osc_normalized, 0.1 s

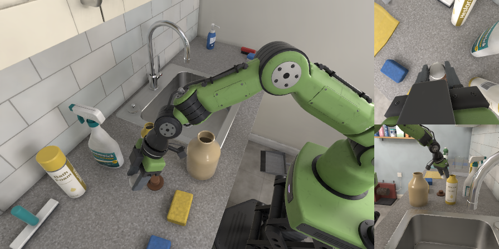R 557 271 122, 31 39 -87, 78 -62 0, 41. Camera 318 470 656, 27 -63 -73, -90 -43 4

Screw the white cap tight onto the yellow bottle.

[0.035, -0.121, 0.099, 0.038, -0.015, 0.109, 0.33]
